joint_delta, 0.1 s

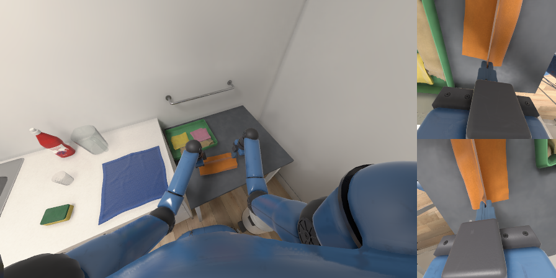R joints 12 14 91 14 -103 -103, 529 -255 863, 7 23 -97, 99 8 9, 2. L joints -29 18 87 3 -96 -56, 508 -35 864, 10 -11 -99, -99 -8 -9, 2. Torso joints 711. Base. Head -10 52. Camera 104 -13 1630, 60 -11 -79, -17 -98 0

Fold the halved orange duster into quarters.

R494529444494507506499 L513524450512509490498 B500500500
